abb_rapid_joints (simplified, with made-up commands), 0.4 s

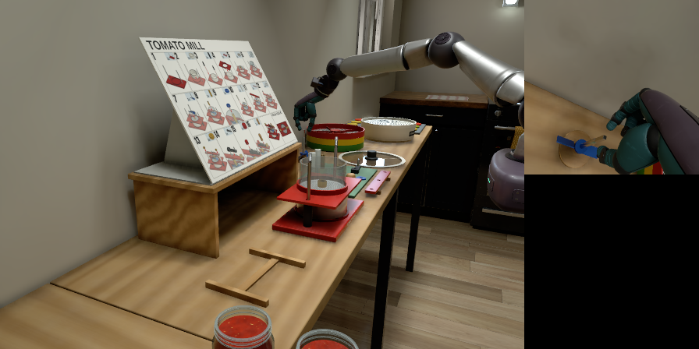R joints 43 68 46 44 -41 43 -4, 752 -299 124, 0 0 -100, 99 -16 0, 13, tips 15 27 125, 16 66 126, 6 43 75, -10 40 66, -22 38 59. Torso joints 708. Base. Camera 195 1102 395, 44 -85 -29, -89 -46 0
MoveAbsJ [42.8,68.2,46.3,43.8,-40.7,42.7,-4.0], v10, fine, tool0;
g_MoveTo 13.1;
Set_thumb [15.2,26.6,124.7];
Set_index [15.6,66.2,125.8];
Set_middle [6.0,43.3,74.6];
Set_ring [-10.1,40.3,65.7];
Set_little [-21.6,38.5,58.9];
Set_torso [708.0];
Set_base [0.0,0.0,0.0];

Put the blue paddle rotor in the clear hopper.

MoveAbsJ [42.7,71.3,45.2,44.3,-40.7,39.5,-4.7], v100, fine, tool0;
g_MoveTo 12.8;
Set_thumb [15.3,26.8,124.7];
Set_index [15.5,65.9,125.8];
Set_middle [6.0,43.4,74.8];
Set_little [-21.3,38.5,59.1];
Set_base [0.0,0.2,0.0];
